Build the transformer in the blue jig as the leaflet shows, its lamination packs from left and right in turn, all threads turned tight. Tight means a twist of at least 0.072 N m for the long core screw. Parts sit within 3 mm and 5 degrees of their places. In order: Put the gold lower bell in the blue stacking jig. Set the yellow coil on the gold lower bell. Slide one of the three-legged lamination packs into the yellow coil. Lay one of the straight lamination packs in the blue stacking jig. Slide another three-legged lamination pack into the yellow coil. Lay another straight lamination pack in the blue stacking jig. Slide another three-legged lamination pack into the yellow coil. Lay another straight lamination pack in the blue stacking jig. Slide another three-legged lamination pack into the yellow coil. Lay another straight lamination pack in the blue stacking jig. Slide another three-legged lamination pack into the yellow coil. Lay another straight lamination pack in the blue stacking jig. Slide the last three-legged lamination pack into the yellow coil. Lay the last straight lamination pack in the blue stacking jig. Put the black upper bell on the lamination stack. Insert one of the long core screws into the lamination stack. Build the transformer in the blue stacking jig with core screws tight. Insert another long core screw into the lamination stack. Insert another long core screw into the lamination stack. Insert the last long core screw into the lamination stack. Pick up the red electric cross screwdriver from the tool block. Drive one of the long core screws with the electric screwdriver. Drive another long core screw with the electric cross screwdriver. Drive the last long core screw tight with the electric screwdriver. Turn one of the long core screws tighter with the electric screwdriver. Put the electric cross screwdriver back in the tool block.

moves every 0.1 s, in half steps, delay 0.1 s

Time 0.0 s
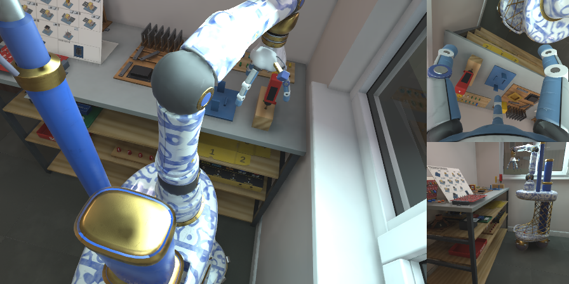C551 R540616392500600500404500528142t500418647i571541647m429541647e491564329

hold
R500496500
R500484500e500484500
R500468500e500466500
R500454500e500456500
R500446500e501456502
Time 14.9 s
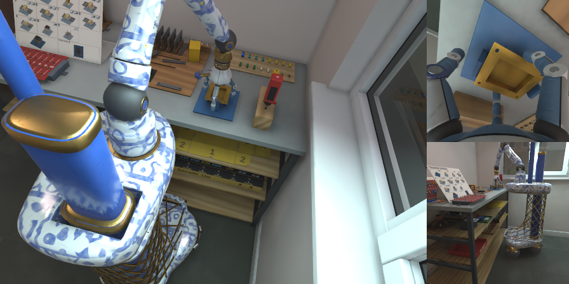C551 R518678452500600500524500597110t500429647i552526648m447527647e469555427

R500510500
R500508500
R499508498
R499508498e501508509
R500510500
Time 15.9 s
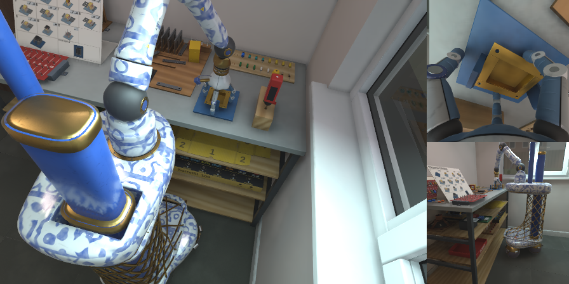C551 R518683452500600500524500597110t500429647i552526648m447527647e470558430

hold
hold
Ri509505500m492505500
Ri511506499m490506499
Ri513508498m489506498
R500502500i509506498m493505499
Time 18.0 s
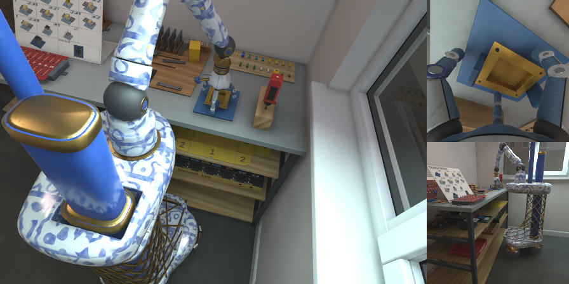C551 R518681452500600500524500597126t500429647i561536647m438535646e470558430

R499428503498496501500
R495436511500484500500
R492454520500472500500
R489474534502458499500
R485488543502444499500
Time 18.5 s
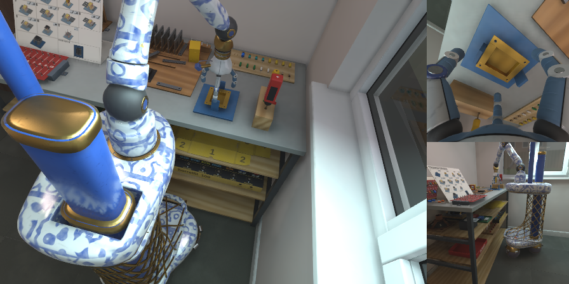C551 R517667455500600501510499599126t500429647i561536647m438535646e465551422

R481496548502436499500
R481498551502434499500
R480498554503432498500e501506509
R479498552503430498500e502508511
R479498552503432498500e504508509
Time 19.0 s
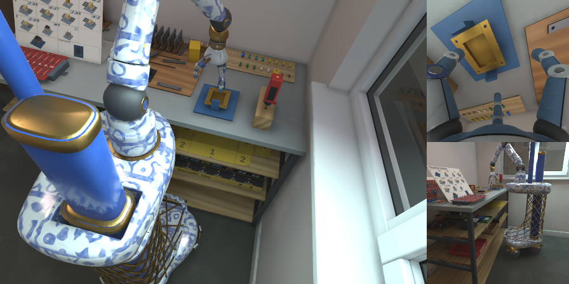C551 R512666468501600503454498589126t500429647i561536647m438535646e465551423

R481498551503432498500e508508509
R481498551503432498500e508508509
R481498551503432498500e508510512
R481498551505434497500
R481498551504434495500
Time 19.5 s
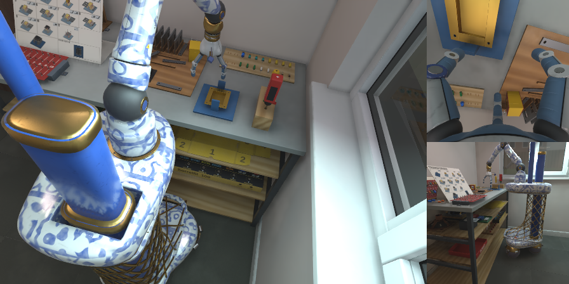C551 R506665483500600506408498539126t500429647i561536647m438535646e467554427

R483498550504434495500
R481498551504432495500
R481498551504432495500
R481498551504434495500
R481498551504432495500
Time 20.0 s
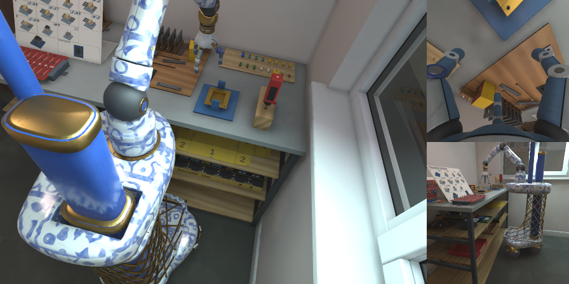C551 R501665496500600508402502479126t500429647i561536647m438535646e470558430

R481498551503432493500
R481498551504434492500
R479498552504432492500e503520519
R481498551503434493500
R481498551503432493500
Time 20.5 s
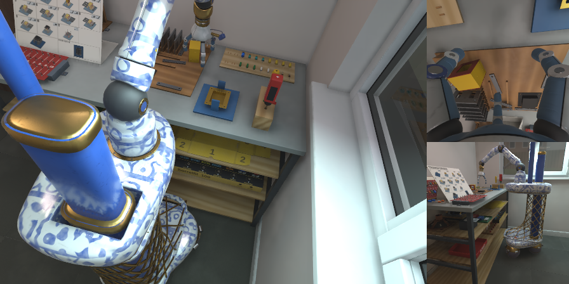C551 R497664510501599510433508427126t500429647i561536647m438535646e472564436

R481498551504432492500e530528513
R481498548504434492500e544532509
R482500545503438493500e564542506
R483500543503444493500e579554503
R490498533504458495500e574554499
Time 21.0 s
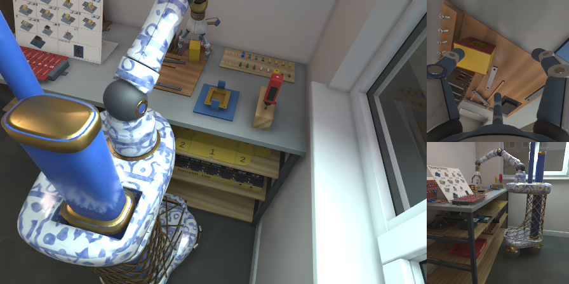C551 R492664522500599512485512402126t500429647i561536647m438535646e485574439

R495496522505472497500e555546497
R496496512e531528499
hold
R498498501500500500500
hold
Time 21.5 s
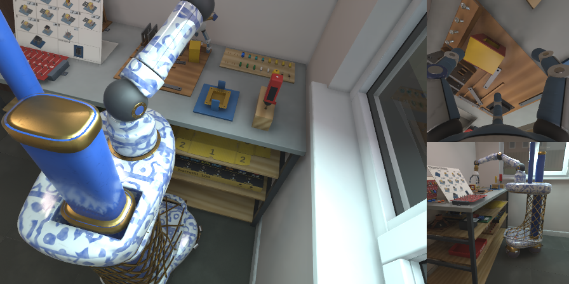C551 R491664526500599514497514401126t500429647i561536647m438535646e493581438

R500500500
Rt500497501i493495501m509496501
Rt500494499i483490502m517491502
Rt500494499i483490502m517491502
Rt500494499i485491501m515491501
Ri486492501m513492501
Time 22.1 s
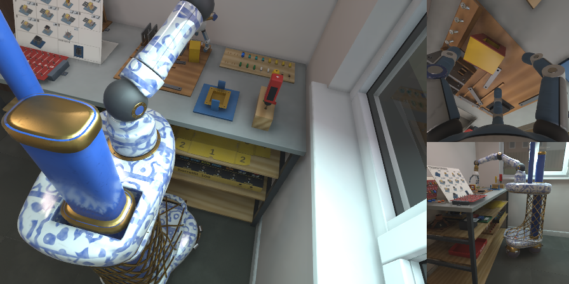C551 R491664526500599514497514401104t500422646i544525649m456525648e493581438

Rt500496499i487493500m512493500
Rt500495499i488493500m512493500
Rt500495499i488493499m512493499
Rt500496499i489493499m511494499
Rt500494499i489493499m511494499
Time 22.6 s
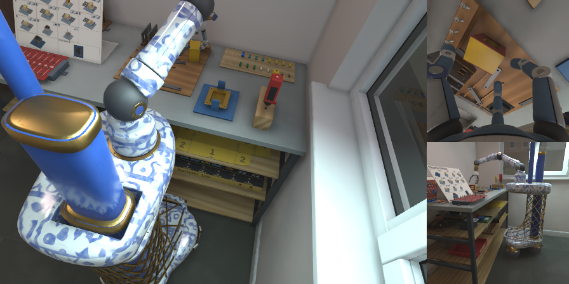C551 R491664526500599514497514401083t500415645i527516649m472516648e493581438

Rt500494498i489494498m511494498
Rt500494497
Rm505497499
R500502500
R497512499
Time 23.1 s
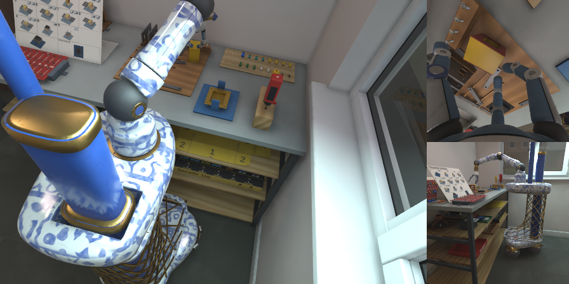C551 R491664526500599514497514401070t500407642i515509647m485509647e493581438

R497526499500498500500t500499500
R498542501
R498550501
R498544501
R500530500
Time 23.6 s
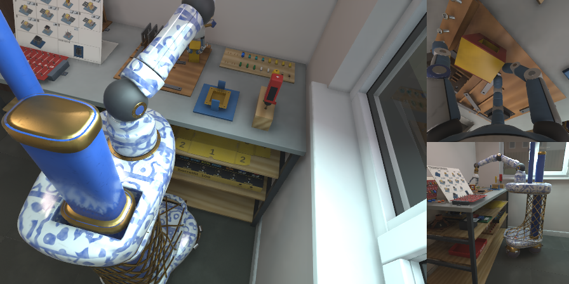C551 R490674526500599514498514401070t500406642i515509647m485509647e493585440

R499516498
R499506498
hold
hold
Rt500509503
Rt500510504
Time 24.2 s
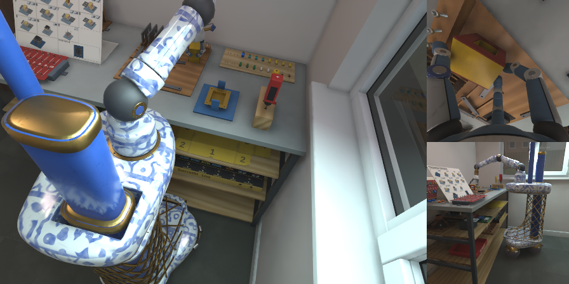C551 R490676526500599514498514401070t500406642i515509647m485509647e493586441

Rt500523509
Rt500528509
Rt500529508
Rt500529507i500496500m500496500
Rt500530505i500490498m500490498
